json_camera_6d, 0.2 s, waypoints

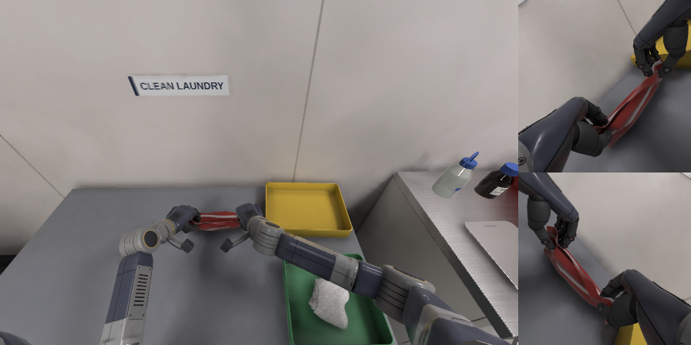R -55 181 742, -11 51 85, -38 -81 44, 1, tips 17 43 122, 21 58 125, 4 58 125, -13 54 122, -28 56 109. L -227 185 738, 8 50 86, -28 84 -47, 1, tips 17 -42 122, 21 -57 124, 4 -59 124, -13 -55 122, -28 -57 109. Base. Head 0 44. Camera 706, 0 -72 -70
{"right": {"position": [-0.055, 0.181, 0.742], "rotation": [-0.920, 0.274, -0.281, -0.377, -0.814, 0.442], "gripper": 0.001, "thumb": [0.017, 0.043, 0.122], "index": [0.021, 0.058, 0.125], "middle": [0.004, 0.058, 0.125], "ring": [-0.013, 0.054, 0.122], "little": [-0.028, 0.056, 0.109]}, "left": {"position": [-0.227, 0.185, 0.738], "rotation": [0.956, 0.202, -0.212, -0.281, 0.839, -0.466], "gripper": 0.001, "thumb": [0.017, -0.042, 0.122], "index": [0.021, -0.057, 0.124], "middle": [0.004, -0.059, 0.124], "ring": [-0.013, -0.055, 0.122], "little": [-0.028, -0.057, 0.109]}, "base": [0.000, 0.000, 0.000], "head": [-0.001, 0.766]}

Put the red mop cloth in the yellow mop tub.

{"right": {"position": [-0.055, 0.171, 0.738], "rotation": [-0.920, 0.277, -0.278, -0.380, -0.807, 0.452], "gripper": 0.000, "thumb": [0.017, 0.051, 0.119], "index": [0.021, 0.051, 0.123], "middle": [0.004, 0.055, 0.124], "ring": [-0.013, 0.054, 0.122], "little": [-0.028, 0.056, 0.109]}, "left": {"position": [-0.227, 0.175, 0.733], "rotation": [0.956, 0.200, -0.214, -0.280, 0.835, -0.474], "gripper": 0.000, "thumb": [0.016, -0.048, 0.120], "index": [0.021, -0.052, 0.122], "middle": [0.004, -0.057, 0.124], "ring": [-0.013, -0.055, 0.122], "little": [-0.028, -0.057, 0.109]}, "base": [0.000, 0.000, 0.000], "head": [-0.002, 0.766]}
